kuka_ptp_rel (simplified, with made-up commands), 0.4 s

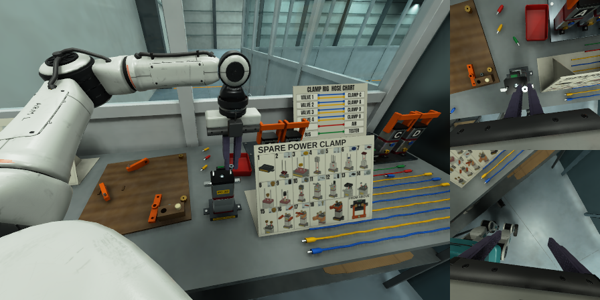R joints 145 75 -101 128 -51 113 -120, 260 -310 328, 0 0 -100, 0 -100 0, 128. L joints 116 51 -104 105 107 -92 96, 442 248 224, 0 0 -100, 70 -71 0, 15. Torso joints 375. Base. Head 36 36. Camera 141 52 539, 65 48 -59, 59 -81 0

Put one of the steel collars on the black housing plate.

R: PTP_REL {A1 0.00, A2 -0.07, A3 0.00, A4 -0.01, A5 0.02, A6 -0.02, A7 0.04}
L: PTP_REL {A1 -0.31, A2 0.06, A3 -0.16, A4 0.28, A5 -0.30, A6 0.16, A7 0.15}
L: GRIP(0.0)
